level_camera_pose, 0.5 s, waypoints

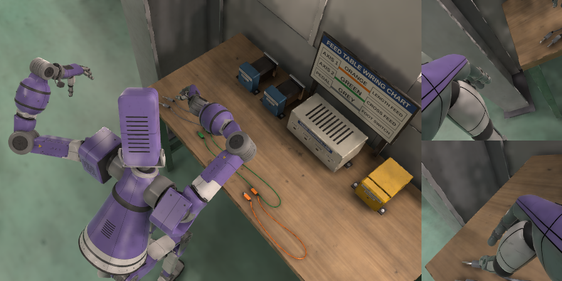R -150 1462 1093, -71 64 30, 47 10 88, 9, tips 15 30 124, 15 63 125, 7 44 75, -10 40 66. L -563 1342 1054, 0 100 0, -61 0 -79, 96, tips 15 12 123, 21 -106 124, 4 -106 125, -13 -107 122. Base. Camera 1565, 0 86 50, 100 1 0
R462865523429564530547510588009t500500500i500500500m500500500r500500500 L359836514500600500439500421096t500500500i500500500m500500500r500500500 B500500500

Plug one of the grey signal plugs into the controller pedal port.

R465867525438572531545500589009t500499500r499500500
